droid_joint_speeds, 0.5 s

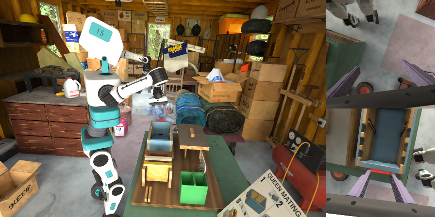R joints -55 146 56 118 103 -74 11, 404 -184 145, 9 -16 -98, -88 45 -15, 59. L joints 139 37 -126 100 -54 82 -131, 439 199 266, 0 0 -100, 0 100 0, 128. Torso joints 393. Base. Camera -101 -1201 689, 42 83 -37, 90 -44 5

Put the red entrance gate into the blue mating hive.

[-0.17, -0.12, -0.02, -0.22, 0.14, 0.07, -0.33, 0.62, 0.00, 0.00, 0.00, 0.00, 0.00, 0.00, 0.00, 0.00, 0.000, 0.000, 0.000, 0.000]
